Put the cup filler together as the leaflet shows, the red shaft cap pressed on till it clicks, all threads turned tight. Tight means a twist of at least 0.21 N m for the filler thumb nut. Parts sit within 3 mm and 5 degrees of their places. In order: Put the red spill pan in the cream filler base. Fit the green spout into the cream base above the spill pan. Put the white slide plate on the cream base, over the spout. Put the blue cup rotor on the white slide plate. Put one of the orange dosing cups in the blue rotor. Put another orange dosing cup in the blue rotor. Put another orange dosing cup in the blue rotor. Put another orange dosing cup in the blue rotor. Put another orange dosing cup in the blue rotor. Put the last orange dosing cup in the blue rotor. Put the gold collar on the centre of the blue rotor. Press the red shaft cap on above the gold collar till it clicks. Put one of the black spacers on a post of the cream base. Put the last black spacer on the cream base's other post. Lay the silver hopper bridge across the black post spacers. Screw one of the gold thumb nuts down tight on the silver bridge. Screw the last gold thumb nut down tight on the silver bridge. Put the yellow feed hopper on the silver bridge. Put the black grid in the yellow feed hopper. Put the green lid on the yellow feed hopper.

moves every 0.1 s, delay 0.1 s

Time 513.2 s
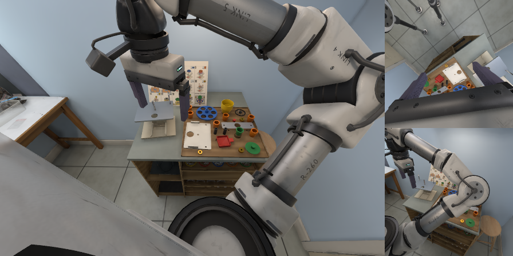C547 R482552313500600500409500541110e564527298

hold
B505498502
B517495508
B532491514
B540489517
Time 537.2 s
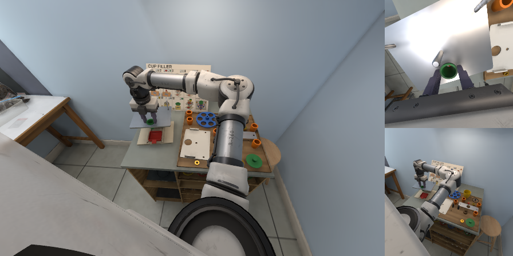C548 R446617363502600500600498494051e528554329

hold
hold
R500495501500498500500
R501487501500496500500
R507481501500492500500
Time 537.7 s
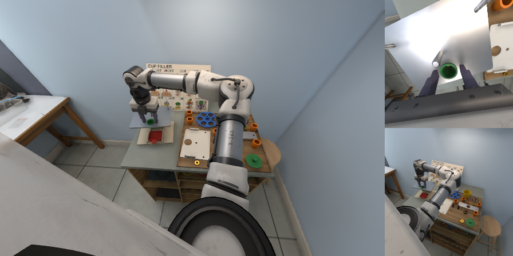C548 R446614364501600500600499497051e528553328

R516480503500487500500
R524484505500484500500
R528491506500483500500
R530498506500482500500
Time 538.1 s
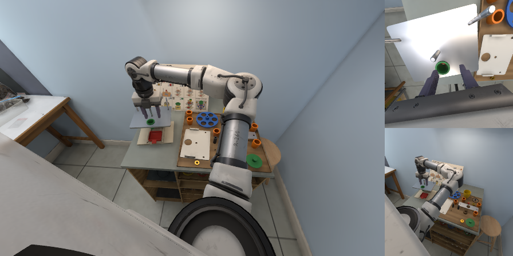C548 R455608365501600500598499518051e535552326

R530502507500482500500
R530504507500482500469
R530506506500482500500
R530507506500482500500
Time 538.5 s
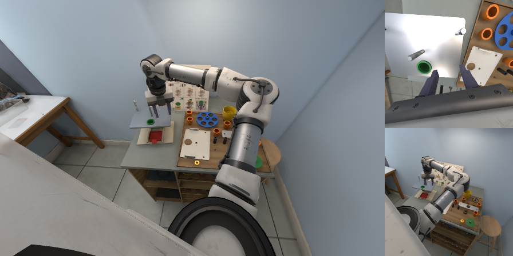C548 R468609368501600500590499544051e545554322

R530508506500483500500
R529510506500483500500
R528512506500482500500
R528513506500482500500
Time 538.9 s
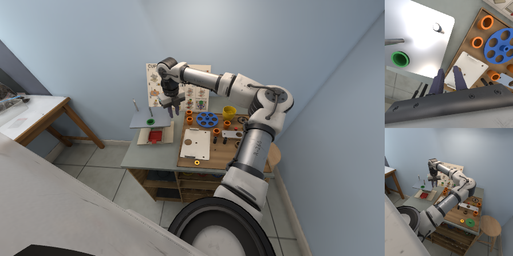C548 R480613371501600500575499566020e553559318

R528514506500482500500
R527515506500482500500
R526516505500482500500
R525518505500483500500
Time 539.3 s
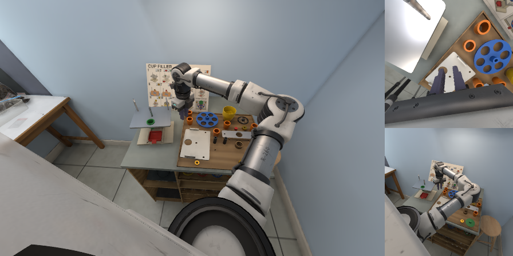C548 R490619373501600500558500582020e560564315

R524519505501483500500
R522521505500482500500
R520523504500482500500
R516526503500483500500
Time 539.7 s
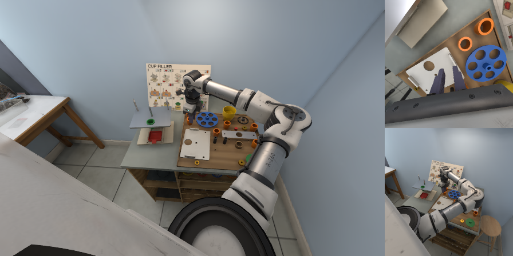C548 R500628375500600500534500594020e565569311

R511527503501483500500
R507525502500486500500
R503520501500493500500
R501513500500498500500
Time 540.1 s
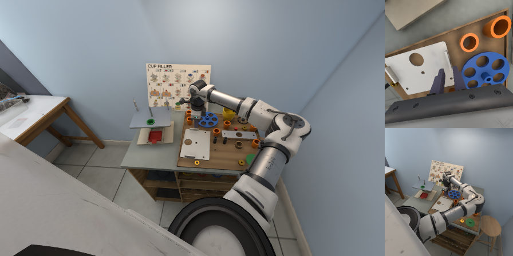C548 R505639376500600500513500599020e567575311

R500506500
hold
hold
hold
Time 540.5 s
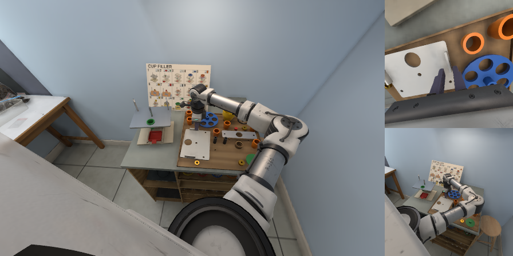C548 R505641376500600500512500599020e567575311

R501505501
R501510501500500499500
R501513501
R500513501
R500510500
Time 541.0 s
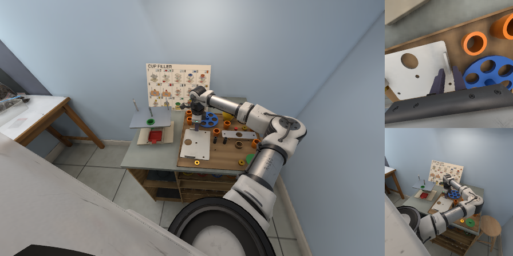C548 R505645376501600500512500599020e566578311

R500507500
hold
hold
R500500500500500500480
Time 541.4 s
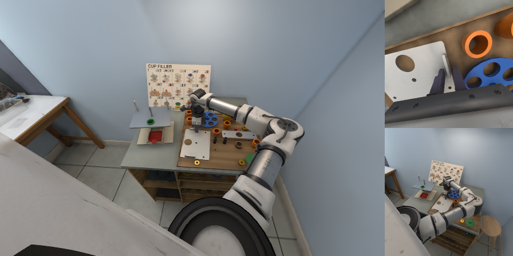C548 R505648376501600500512500599020e566578311

hold
hold
hold
hold
hold
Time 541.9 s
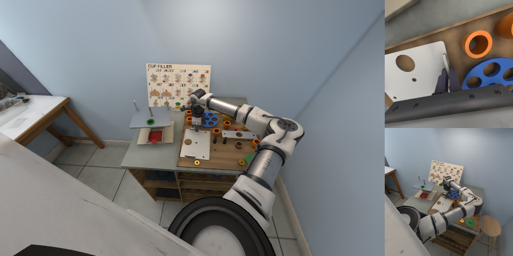C548 R505648376501600500512500599006e566579311

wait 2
R500492500500499500500
R499483500500498500500
R498474499500493500500
R496467499500487500500
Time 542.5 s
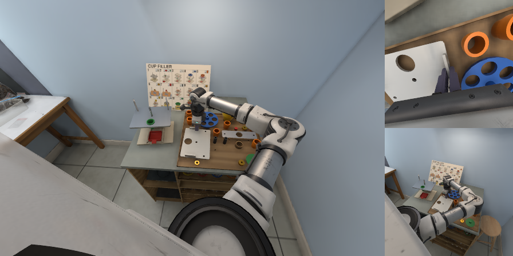C548 R505642376501600500507500600006e566575311

R492463499499484500500
R488461499499482500500
R483462499499481500500
R480463499499482500500
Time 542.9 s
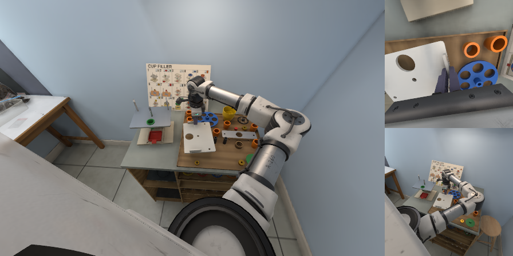C548 R501627376501600500485500599006e564567312

R478465499500482500500
R476466498500481500500
R474467498500482500500
R473468498499482500500
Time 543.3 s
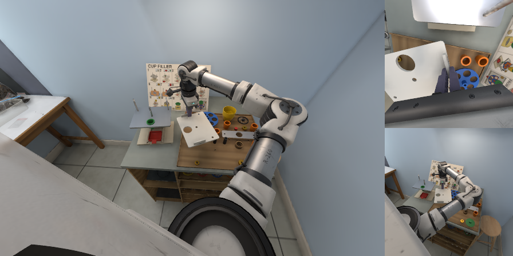C548 R491613375501600501458500591006e557561316

R471470498499481500500
R470472498500481499500
R468473498500482499500
R468474498500482500500
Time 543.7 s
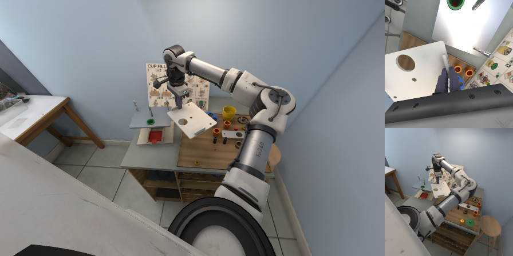C548 R479600374501600500435500576006e547555321

R467475498500482500500
R466476498500482500500
R465478498500482500500
R464479498500482500500
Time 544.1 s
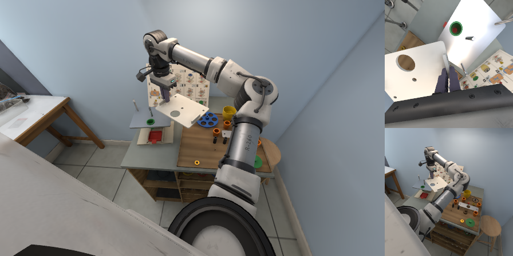C548 R462588374501600501415500553006e535551325

R463482497500482499500
R461484497500481499500
R460488498500481500500
R460493498500482500500
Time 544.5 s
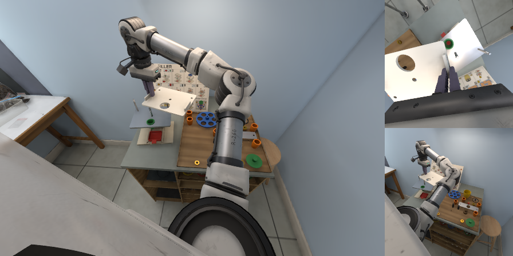C548 R446582373501600501404500527006e520548329

R462502498500482499500
R465510498500482499500
R475519499500484500500
R486523499500487500500
